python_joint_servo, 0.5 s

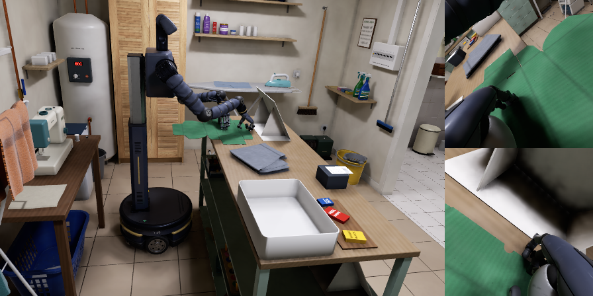R joints 40 4 -40 71 12 -80 37, 607 -44 5, -20 0 -98, 98 -1 -20, 30, tips 16 18 106, 16 82 109, 6 44 75, -10 40 66, -21 39 60. L joints 23 16 -33 96 56 -81 -51, 452 26 14, 2 -3 -100, -2 100 -3, 96, tips 16 14 122, 21 -106 124, 5 -107 125, -13 -107 122, -28 -104 102. Torso joints 782. Base. Camera 2 -2078 769, 20 90 -40, 98 -19 7
right.servo_j([0.691, 0.070, -0.700, 1.237, 0.212, -1.390, 0.651])
right.gripper.move(0.030)
right.move_thumb(0.016, 0.018, 0.106)
right.move_index(0.016, 0.082, 0.109)
right.move_middle(0.006, 0.044, 0.075)
right.move_ring(-0.010, 0.040, 0.066)
right.move_little(-0.021, 0.039, 0.060)
left.servo_j([0.406, 0.275, -0.583, 1.673, 0.985, -1.419, -0.898])
left.gripper.move(0.096)
left.move_thumb(0.016, 0.014, 0.122)
left.move_index(0.021, -0.106, 0.124)
left.move_middle(0.005, -0.107, 0.125)
left.move_ring(-0.013, -0.107, 0.122)
left.move_little(-0.028, -0.104, 0.102)
torso.move(0.782)
base.move(0.000, 0.000, 0.000)

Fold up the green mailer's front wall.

right.servo_j([0.695, 0.068, -0.698, 1.227, 0.216, -1.392, 0.648])
right.gripper.move(0.014)
right.move_index(0.016, 0.069, 0.106)
left.servo_j([0.389, 0.272, -0.587, 1.622, 0.990, -1.390, -0.938])
left.gripper.move(0.091)
left.move_thumb(0.013, 0.007, 0.123)
left.move_middle(0.002, -0.107, 0.127)
torso.move(0.781)
